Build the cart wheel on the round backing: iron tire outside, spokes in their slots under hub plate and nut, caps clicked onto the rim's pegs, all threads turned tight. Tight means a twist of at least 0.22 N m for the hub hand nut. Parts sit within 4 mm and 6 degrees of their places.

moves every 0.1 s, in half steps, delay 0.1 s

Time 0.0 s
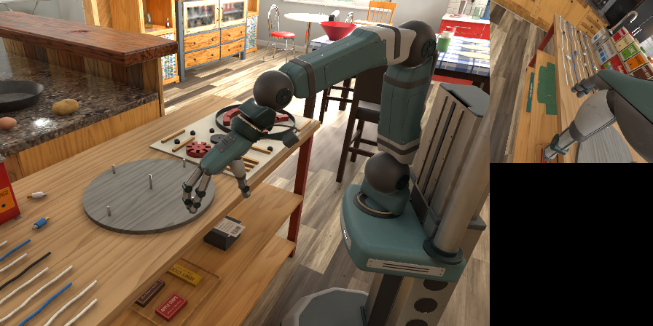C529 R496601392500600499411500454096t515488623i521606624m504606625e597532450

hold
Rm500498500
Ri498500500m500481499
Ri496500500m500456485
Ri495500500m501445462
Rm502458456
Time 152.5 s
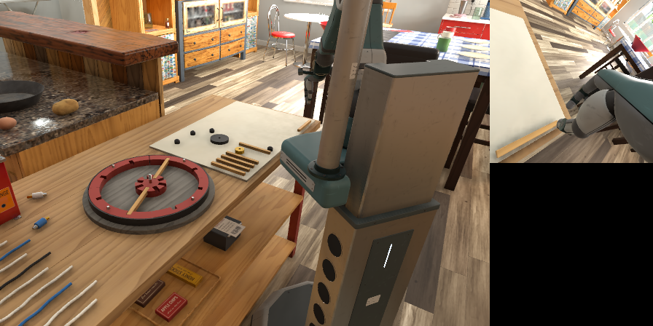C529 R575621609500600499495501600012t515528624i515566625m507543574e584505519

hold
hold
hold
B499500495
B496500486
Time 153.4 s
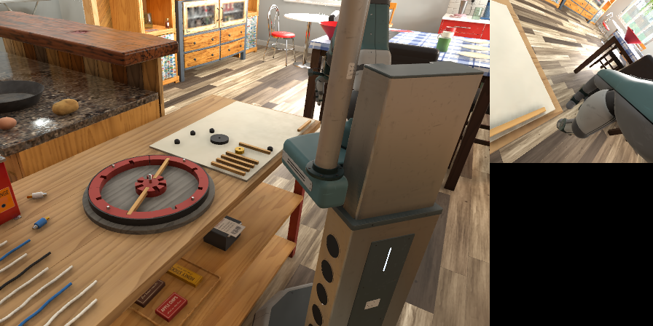C529 R589621606500600500503500600012t515528624i515566625m507543574e589505517

B484501438
B482501432
R500498500 B480501426
B479502422
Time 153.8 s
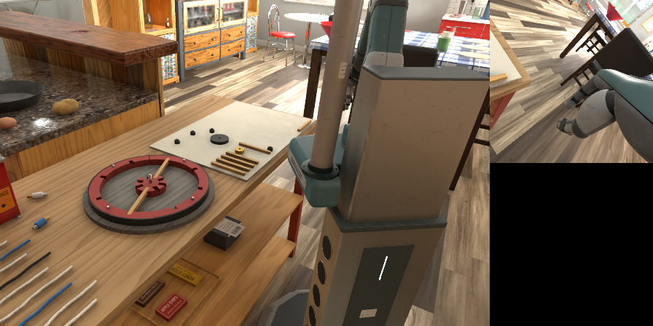C529 R618621598500600500522500598012t515528624i515566625m507543574e601505510

B478502419
R503500499 B478502418
B479502420
R500500500 B479502420
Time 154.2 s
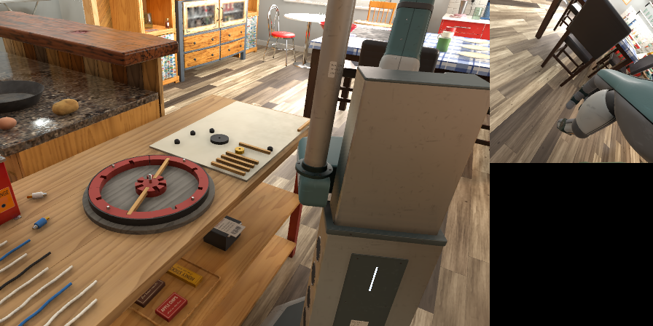C529 R653621578500600500544500590012t515528624i515566625m507543574e615505498

B480502424
B481502427
B482501433
B484501440
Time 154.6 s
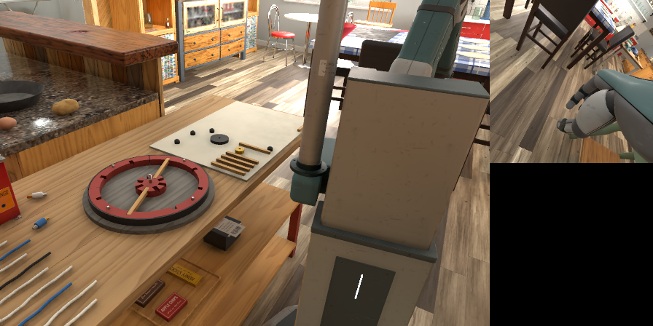C529 R680621554500600500563500577012t515528624i515566625m507543574e625505483

B486501448
R500500500 B488501456
B491501466
R499500502 B494501476
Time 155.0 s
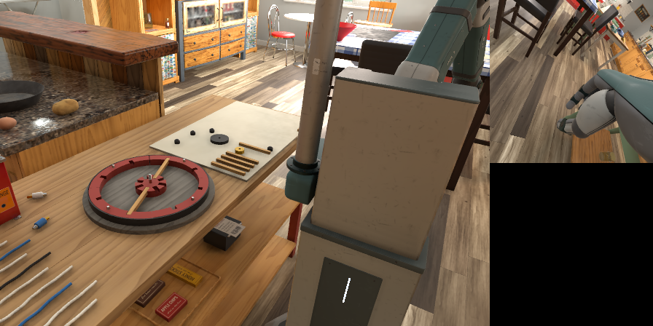C529 R694621534500600500574500567012t515528624i515566625m507543574e630505472

R499500502 B497501486
R499500502 B498501495
B495501500
B488500503
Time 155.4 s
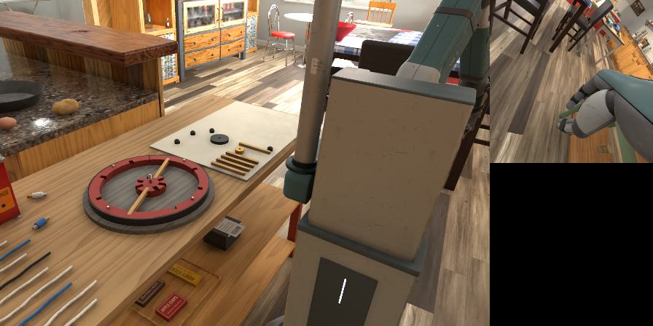C529 R697621530500600500576500565012t515528624i515566625m507543574e631505468

B481500505
B475500508
B469500509
B463500512
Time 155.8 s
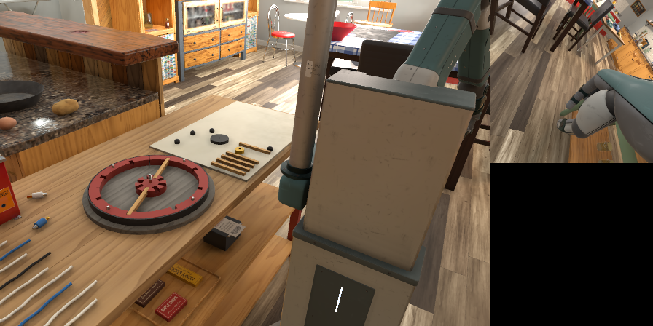C529 R692621523500600500576500565012t515528624i515566625m507543574e627505463

B456500512
B451499514
B447499515
B442499514
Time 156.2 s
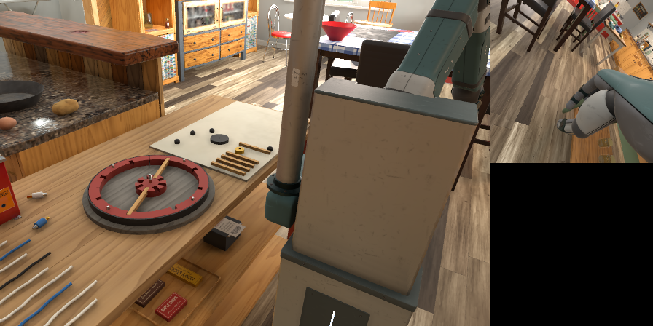C529 R679620510500600500573500568012t515528624i515566625m507543574e617505448

B437499514
B434499515
B432499516
B429499516
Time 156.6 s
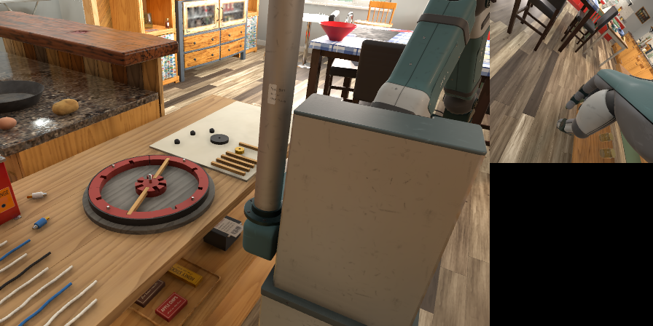C529 R663620490500600500571500571012t515528624i515566625m507543574e604505427

B427498517
B425498516
B425499515
B425499514
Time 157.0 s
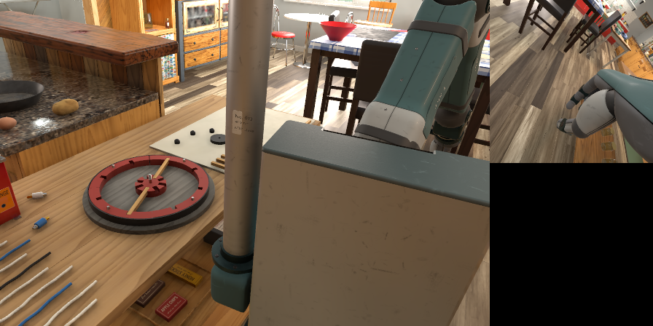C529 R644620467500600500567500574012t515528624i515566625m507543574e588505401

B425498516
B426498516
B428499514
B430499513
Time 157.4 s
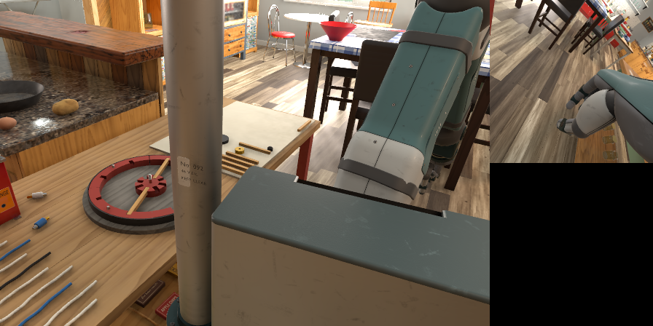C529 R627620442500600500564500577012t515528624i515566625m507543574e574505373

B433499514
B437499513
B441499512
B445499511
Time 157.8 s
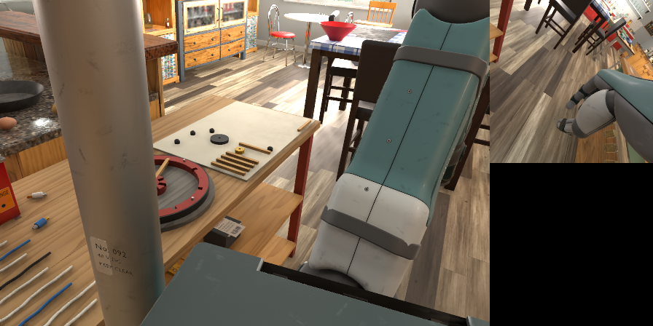C529 R613620419500600500560500580012t515528624i515566625m507543574e562505348

B449499510
B455499508
B460499507
B467500506
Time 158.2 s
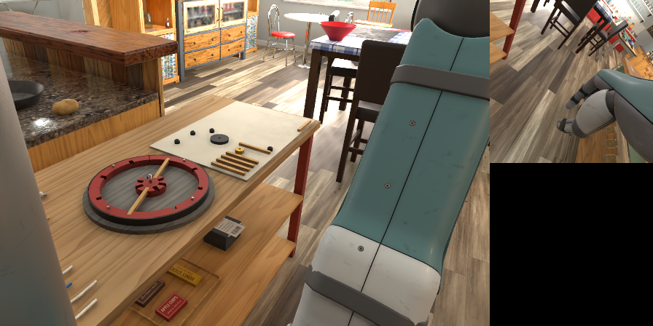C529 R602620402500600500558500582012t515528624i515566625m507543574e554505328

B473500505
B479500504
B485500504
B492500502
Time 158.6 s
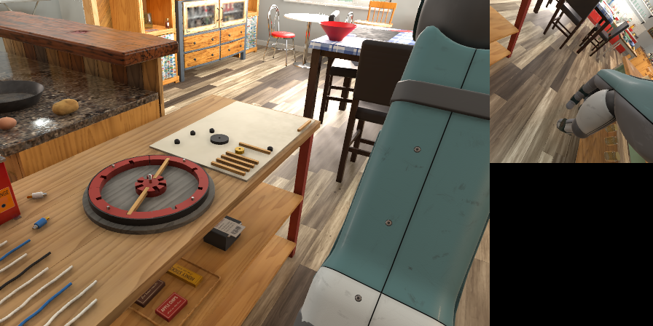C529 R598620392500600500557500582012t515528624i515566625m507543574e550505317

B500500504
B510500512
B521500526
R498502504 B532501540
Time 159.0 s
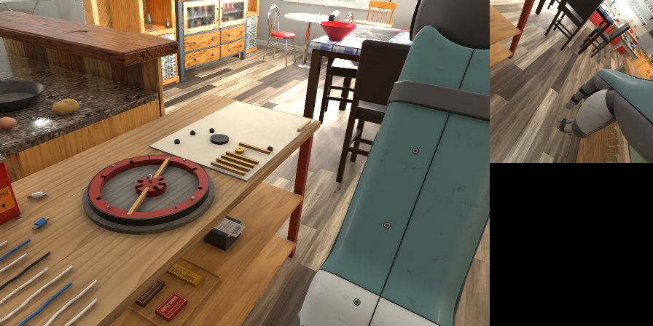C529 R595620395500600500555500583012t515528624i515566625m507543574e549505317

B541502552
B549502561
R499500502 B556503568
R499500502500500500500 B560504575
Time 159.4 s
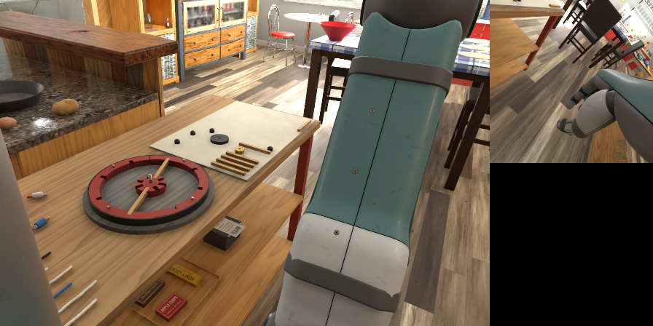C529 R577620423500600500542500591012t515528624i515566625m507543574e545505336

R497500501 B563505579
B564505578
B563504576
B559504572
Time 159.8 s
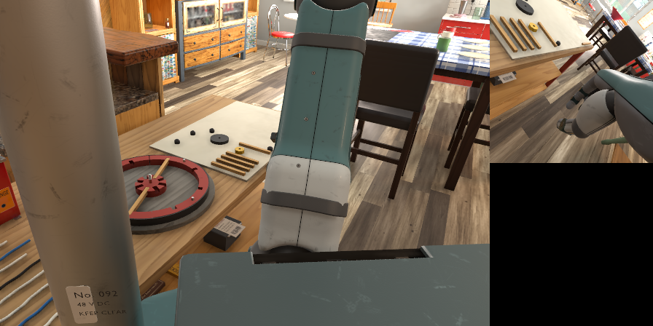C529 R543621459500600500519500598012t515528624i515566625m507543574e532505366

B554504567
B547503558
B539502545
B529501534
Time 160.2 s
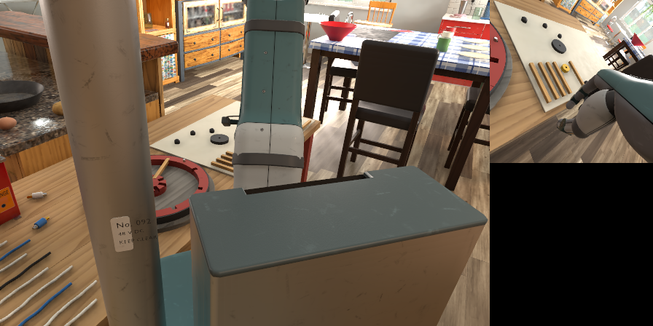C529 R510621481500600500501500600012t515528624i515566625m507543574e516505389

R503498499 B519501522
B508501510
R504498497
hold
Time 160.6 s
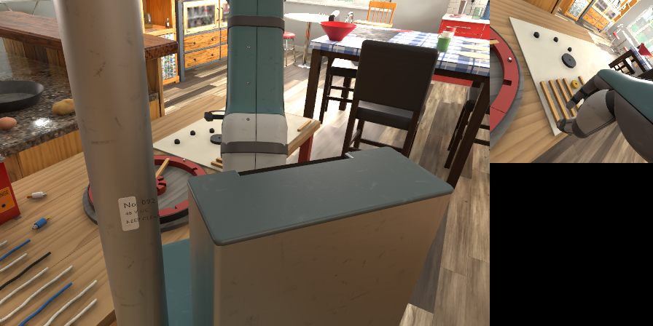C529 R500621487500600500495500600012t515528624i515566625m507543574e508505397

hold
hold
hold
R500500500
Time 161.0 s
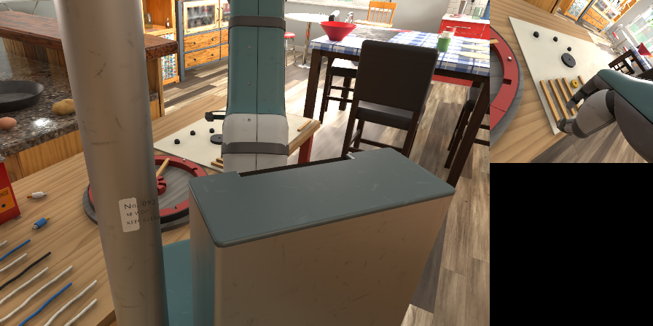C529 R501621487500600500495500600012t515528624i515566625m507543574e509505397

hold
hold
hold
R499510511502512508500
R498524521506524519500
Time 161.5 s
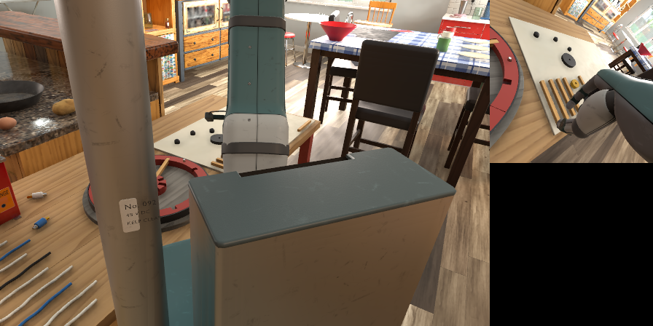C529 R501621487500600500495500600012t515528624i515566625m507543574e509505397

R495536529508536527500
R494542536509542534500
R493546537510544537500
R495548538511544538500
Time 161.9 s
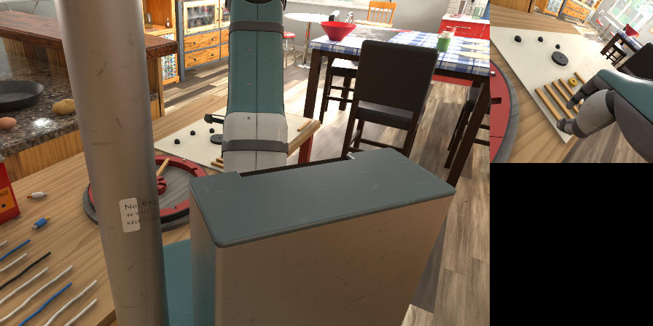C529 R499627493482598507519497598012t515528624i515566625m507543574e509509404

R494544536511540535500
R495542529510534533500
R498536517506522522500
R501530507
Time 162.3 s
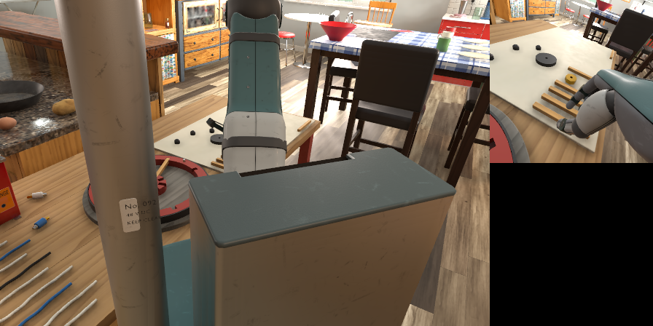C529 R497636501461590521547499588012t515528624i515566625m507543574e508518414

R502516501
hold
R500500500500500500500
hold
R500502500
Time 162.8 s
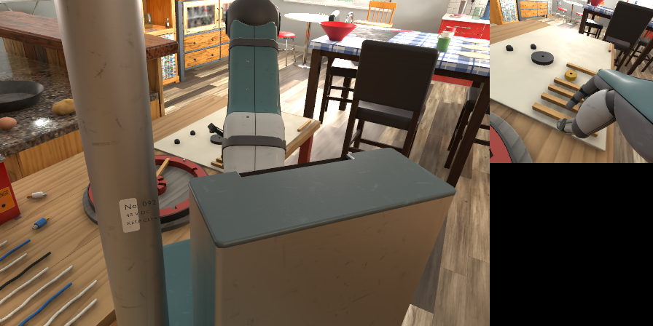C529 R496640502459588524550500586012t515528624i515566625m507543574e508521416

R500512500
R500524500
R498526499
R498520499t500505500i500495500
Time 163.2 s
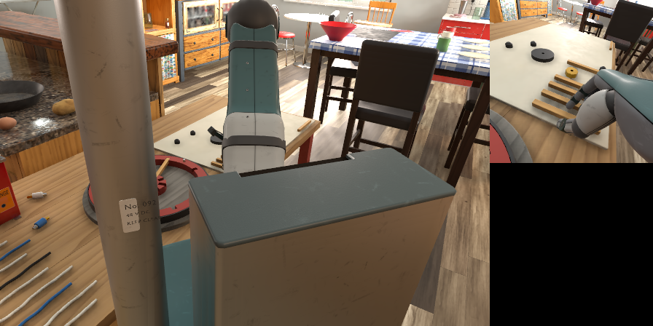C529 R496644502459588524550500586012t515528624i515566625m507543574e508523418

R502510501
R503502504t500505500i500495500
R503500504t500504500i500494500
R503500504t501500500i501495500
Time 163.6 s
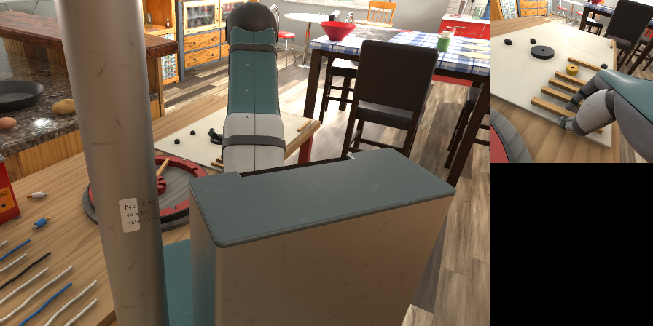C529 R496645502459588524550500586006t515531625i515561626m506543574e508524419

Rt501500500i501494500
Ri501494500
Ri500494500
Rt501508498i501495498
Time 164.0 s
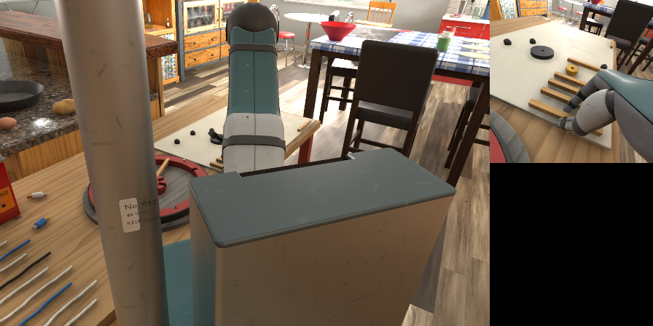C529 R497645503459588524550500586004t515530625i516555626m506543574e508525419

Rt501515496i502490495m500500497
Rt502520494i503487494
R502496501i502487494m500500497
R501480503m500500497
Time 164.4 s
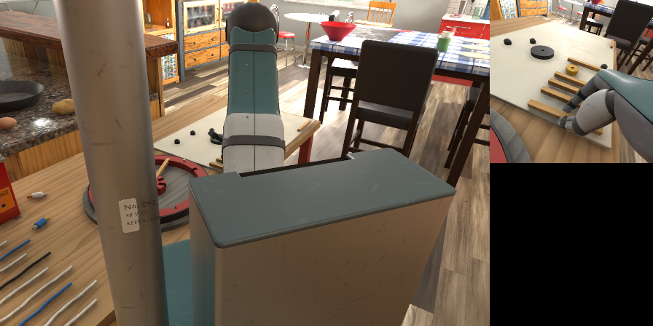C529 R497645502459588524550500586002t515531625i518552625m507544571e508525420

R499458502m500500497
R489434494502498501500i503485494m500500497
R473422487502496501500
R433442473504492505500m500500497
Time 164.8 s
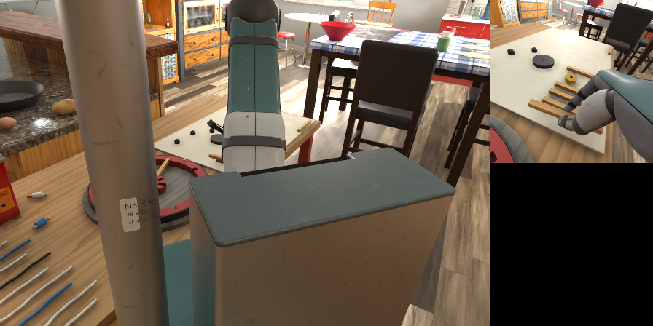C529 R495635502458588524550499587001t515533624i517554625m507544568e508519415

R397470460506488510500
R378490452508484511500
R375496450508484511500t503516495m500500497
R373498449507482513500
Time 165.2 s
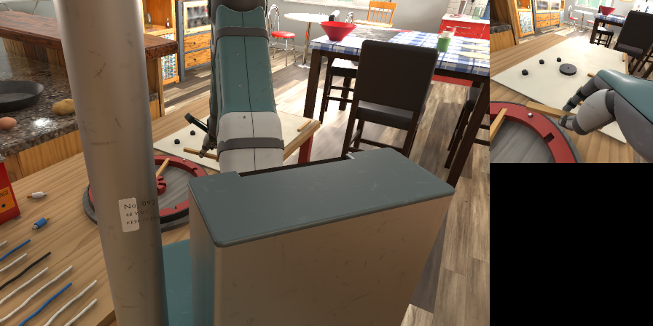C529 R471629493450583524540498592001t515533624i518554626m507544565e499513407

R371498448506482515500
R370498450506482515500m500501499
R373498449504482514500
R373498449503482515500
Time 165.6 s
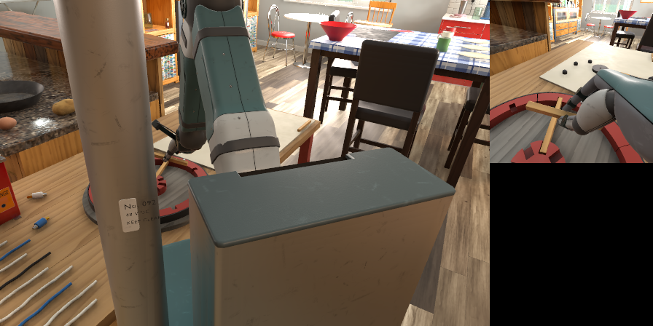C529 R448628484440578521530497595001t515533624i518554626m507544563e491513405

R376498451503482515500
R393502458504484514500
R416510466501488510500
R450520480501492507500
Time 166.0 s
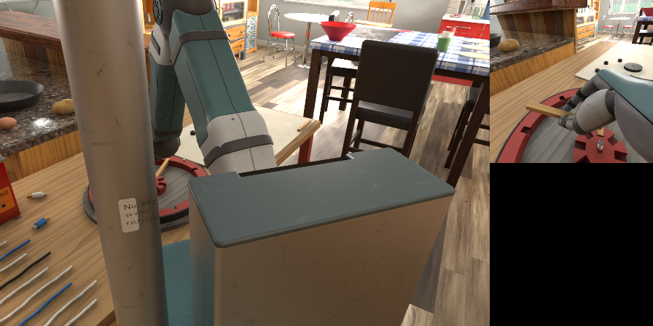C529 R425628474431571515519497598001t515533624i518554626m507545563e481515403

R480526491
R496522498t504516495
R498512499
hold
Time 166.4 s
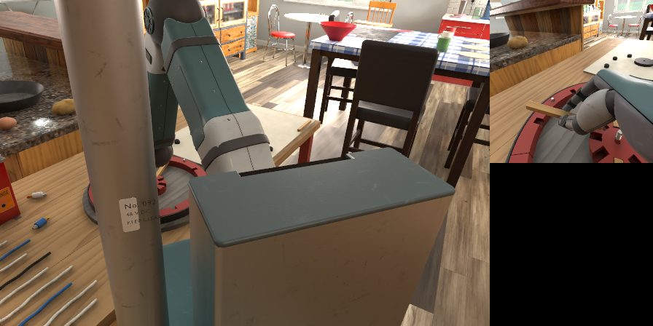C529 R420633473430570514516497599001t515533624i518554626m507545563e476520405

hold
hold
R503500499494504503500
R505500498488510509500
R506500497487512511500
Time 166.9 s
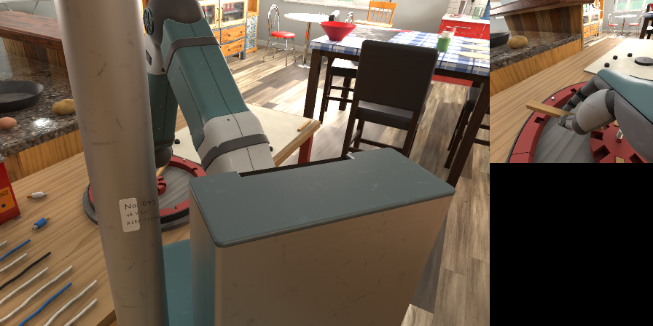C529 R420633472429569513517499598001t515533624i518554626m507545563e476520405

R505500496487510511500
R503502499492508507500
hold
R500506500500500500500
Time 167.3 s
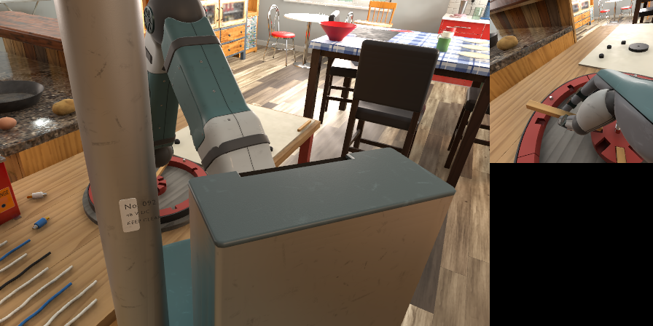C529 R421633472425565513525509597001t515533624i518554626m507545563e476519405

R500508500t505516495
R500514500
R497520501
R497526501
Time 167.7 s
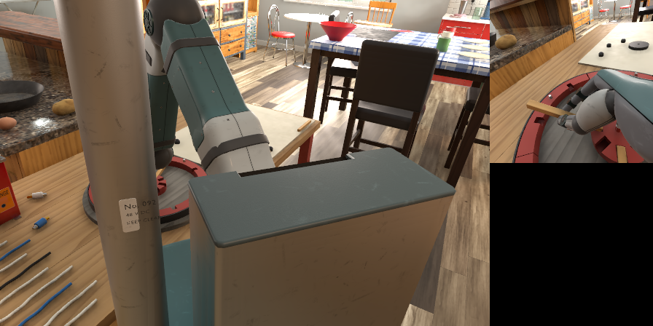C529 R421635472425565513525509597001t516533624i518554626m507545563e476520406

R498526499501500503500
R498518499
hold
R500502500500500500500
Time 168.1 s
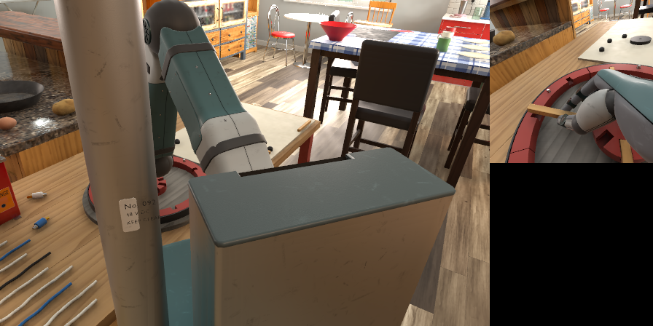C529 R420640472424564513525509597001t517533624i518554626m507545563e474524408

hold
hold
hold
R500504500504502505500
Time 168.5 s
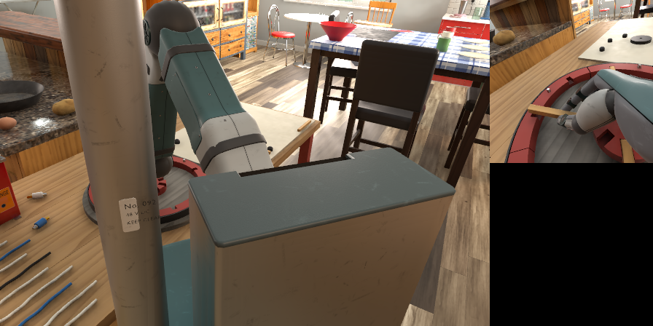C529 R420640472424564513524509597001t517533624i518554626m507545563e473525408

R500510500507502508500
R500512500506502506500
R500508500
R500510500
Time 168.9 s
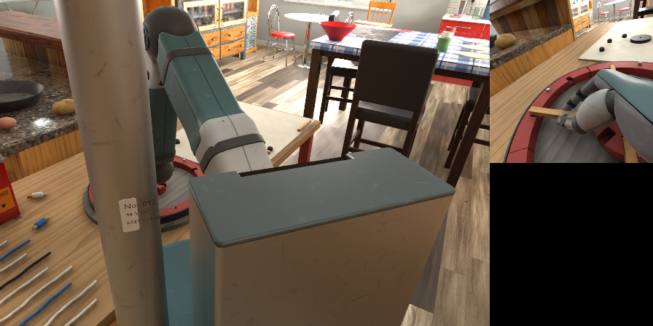C529 R420641472422561516525506597001t517533624i518554626m507545563e472527410

R500512500500500500500
R500508500
hold
hold
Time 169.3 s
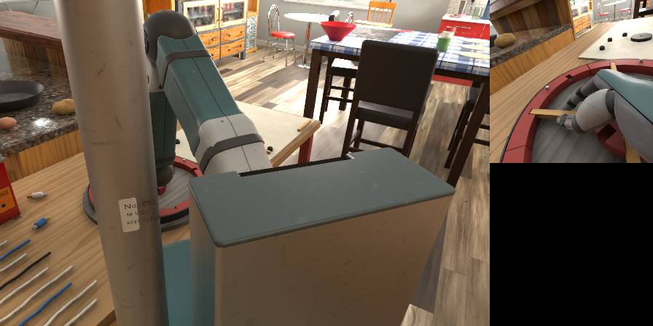C529 R420643472422561516525506597001t518533625i518554626m507545563e472529411

Rt501512496i500488495
Rt500504499i500496499
Rt500499500i500501500
Rt501497500i501503500
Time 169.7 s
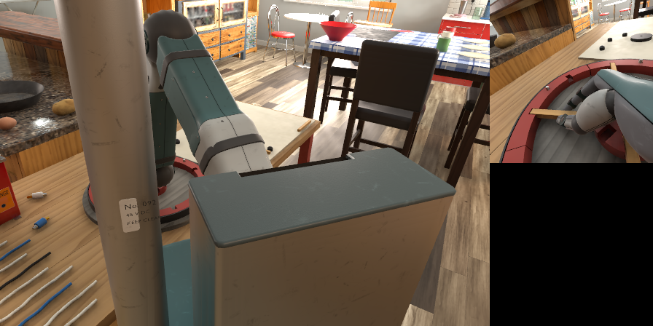C529 R420643472422561516525506597002t518533625i517555626m507545563e472529411

Rt500495500i500505500
Rt499495500i499509500m500499505
Rt498498500i498507500m500498507
Rt498501500m500498508
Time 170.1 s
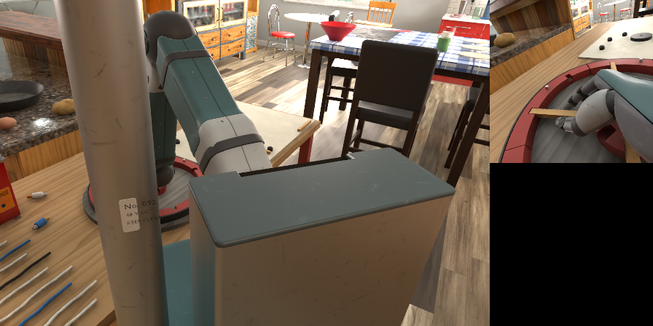C529 R420643472422561516525506597009t518528625i517560626m507544564e472529411

R500496500t498502500i499501500m500500506
R500482500t499502500
R502462501t499500500i499501500
R508438507m500501502
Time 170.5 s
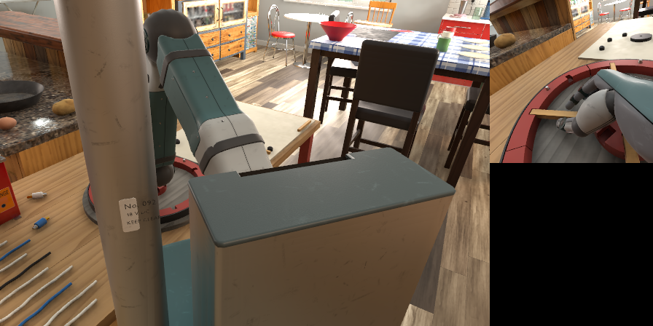C529 R420641472422561516525506597010t515529625i516564626m507543572e473526409

R520426513500502496500
R552444535500506491500
R581470557500512487500
R598490571500514484500
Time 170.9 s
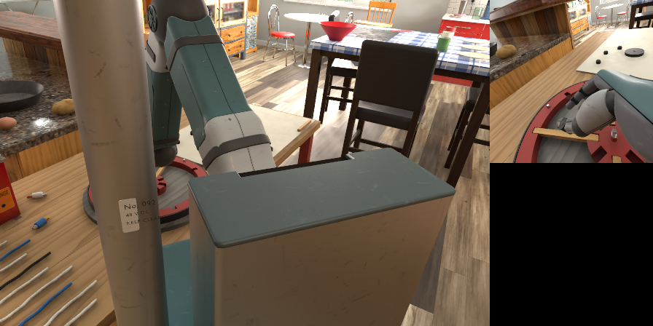C529 R425629475425563518527505596011t515529625i515565626m507544574e479518405

R603494574499512481500
R603498574499512481500
R603498574498512483500
R606498573496512482500
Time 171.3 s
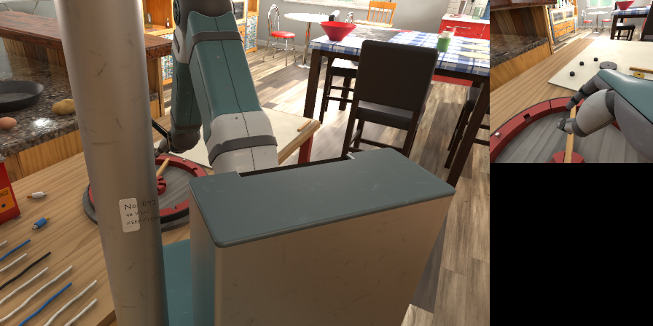C529 R446628490435572524536501593011t515528625i515565626m507544574e489516408

R608498574496510482500
R608498574495510484500
R605500575495510484500
R607498576493508483500
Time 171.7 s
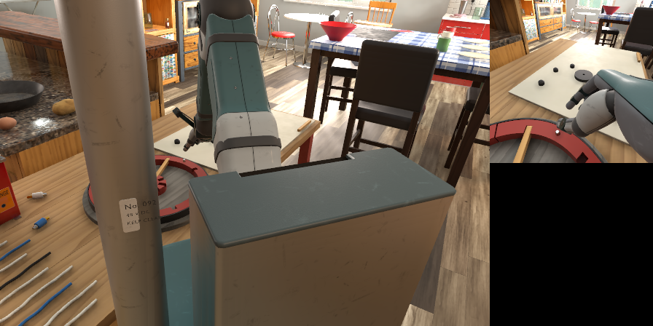C529 R468628506446580526544500590011t515528625i515566626m507544574e497518412

R608498574492508485500
R606498573494506485500
R606498573494504485500
R606498573491504486500
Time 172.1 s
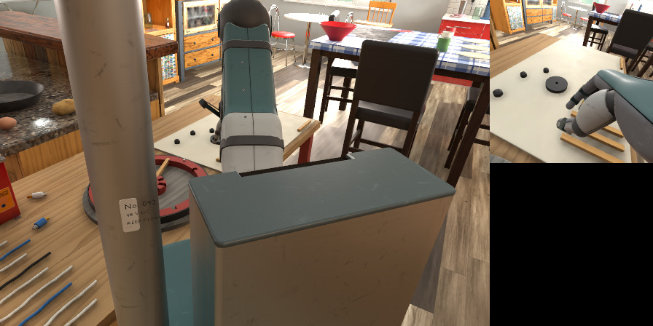C529 R489628522457587525548499588011t515528625i515566626m507544574e506523418

R606500573491504486500
R602506571493502487500
R595516565492502489500
R563536543
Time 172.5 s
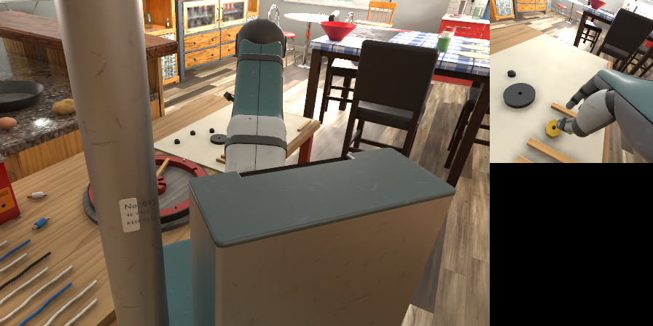C529 R511628537466592520550500587011t515528625i515566626m507544574e514534426

R530552521499500497500
R511550506
R504536500
R503520499
